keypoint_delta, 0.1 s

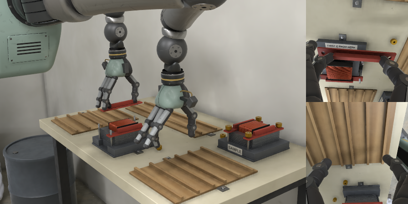R 45 369 985, 1 100 1, -83 1 -56, 97, tips 0 -58 145, 23 103 129, 0 56 147, -23 101 131. L -119 352 1306, 3 100 -4, 82 -1 57, 83, tips 0 51 145, 23 -78 145, 0 -49 147, -23 -78 145. Base. Camera 470, -1 27 96, 100 3 0

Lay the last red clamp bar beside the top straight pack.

R500500500504500502496500497t500499500i500499500m500500500r500502498 L492500450488499491513499508t500462493i500500500m500556483r500500500
